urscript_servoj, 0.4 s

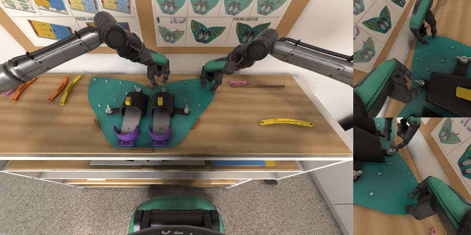R joints 91 54 -82 104 79 -53 6, 565 -126 31, 0 0 -100, 72 70 0, 10, tips 15 29 124, 15 64 125, 7 44 74, -10 40 66, -22 39 59. L joints 87 44 -72 104 74 -63 12, 554 61 63, 0 0 -100, -69 73 0, 12, tips 15 -27 125, 15 -66 125, 6 -44 74, -10 -40 66, -21 -39 59. Torso joints 173. Base. Head 0 43. Camera 173 0 384, 57 0 -82, 0 -100 0
servoj([1.5915, 0.9422, -1.4398, 1.8106, 1.3844, -0.9240, 0.1111]) # right
rq_move(229) # right
set_thumb([0.015, 0.029, 0.124]) # right
set_index([0.015, 0.064, 0.125]) # right
set_middle([0.007, 0.044, 0.074]) # right
set_ring([-0.010, 0.040, 0.066]) # right
set_little([-0.022, 0.039, 0.059]) # right
servoj([1.5171, 0.7695, -1.2605, 1.8141, 1.2850, -1.1022, 0.2058]) # left
rq_move(223) # left
set_thumb([0.015, -0.027, 0.125]) # left
set_index([0.015, -0.066, 0.125]) # left
set_middle([0.006, -0.044, 0.074]) # left
set_ring([-0.010, -0.040, 0.066]) # left
set_little([-0.021, -0.039, 0.059]) # left
set_torso([0.173])
set_base([0.000, 0.000, 0.0000])
set_head([-0.0003, 0.7479])

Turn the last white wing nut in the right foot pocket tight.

servoj([1.5831, 0.9418, -1.4446, 1.8069, 1.3794, -0.9143, 0.1089]) # right
rq_move(225) # right
set_thumb([0.014, 0.028, 0.124]) # right
set_little([-0.021, 0.039, 0.059]) # right
servoj([1.5355, 0.6058, -1.3219, 1.9111, 0.7934, -1.5412, 1.2686]) # left
rq_move(222) # left
set_thumb([0.015, -0.028, 0.124]) # left
set_little([-0.021, -0.039, 0.060]) # left
set_head([-0.0004, 0.7459])
